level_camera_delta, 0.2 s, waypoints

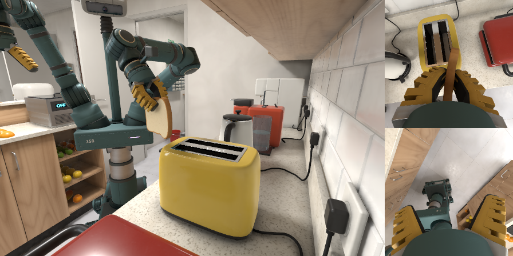R -548 -14 583, 0 100 0, -96 0 -29, 87. L -96 72 512, 53 79 -31, -69 19 -70, 9. Camera 377, 0 26 96, 100 0 0

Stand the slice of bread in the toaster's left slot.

R500500500 L600504500487474513499
